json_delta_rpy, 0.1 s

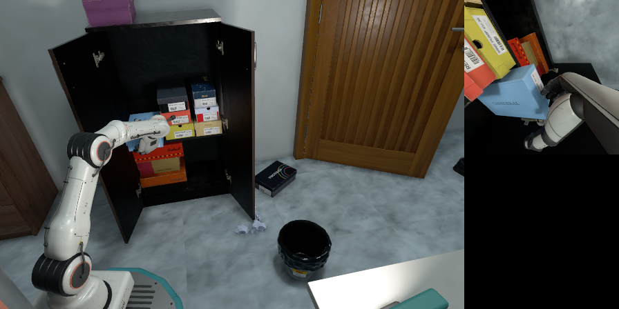R 869 38 600, 67 74 -2, -2 -1 -100, 118, tips 21 -3 177, 30 136 178, 6 136 178, -18 137 173, -40 137 151. Base. Camera -395 -539 1315, 83 6 -56, 5 -100 -5

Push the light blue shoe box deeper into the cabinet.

{"arm": {"position": {"x": 6.4, "y": 1.4, "z": 0.9}, "grip": 0.87}}
